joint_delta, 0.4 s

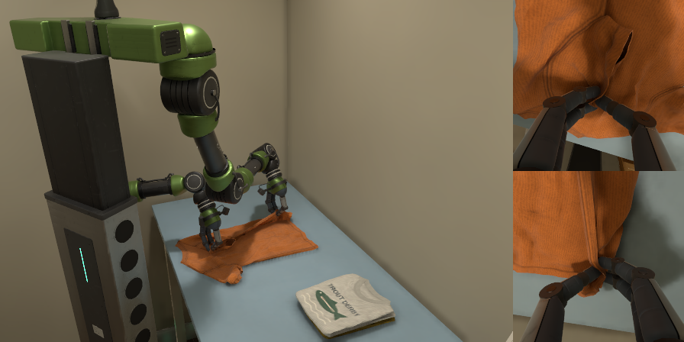R joints -12 19 74 -37 -110 -70, 553 -187 844, 0 0 -100, 28 96 0, 0, tips 0 -5 141, 12 7 145, -12 8 144. L joints -55 -10 106 31 -72 126, 244 -108 831, 0 0 -100, -27 -96 0, 0, tips 0 4 141, 12 -6 144, -12 -7 145. Torso joints 688. Base. Camera -771 -1006 1693, 76 52 -39, 56 -83 -3

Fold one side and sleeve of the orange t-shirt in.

R509492490504514512500t500516490i500484492m500484492 L497499498500504501500t500483491i500516492m500517492 B500500500
